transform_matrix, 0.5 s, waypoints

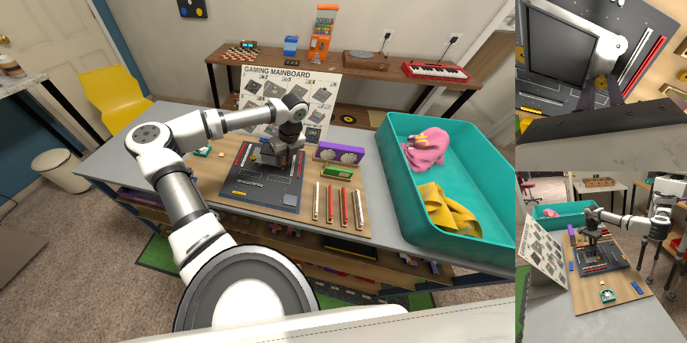R 672 -156 888, 0 1 -100, 25 -97 -1, 23. Base. Camera 246 -8 1370, 63 -7 -77, -11 -99 0
matrix: 0.968 0.250 -0.001 0.672 0.250 -0.968 0.006 -0.156 0.000 -0.006 -1.000 0.888; gripper: 0.023
base: 0.000 0.000 0.000

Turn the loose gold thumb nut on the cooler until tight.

matrix: 0.554 0.833 -0.003 0.672 0.833 -0.554 0.000 -0.157 -0.002 -0.003 -1.000 0.888; gripper: 0.038
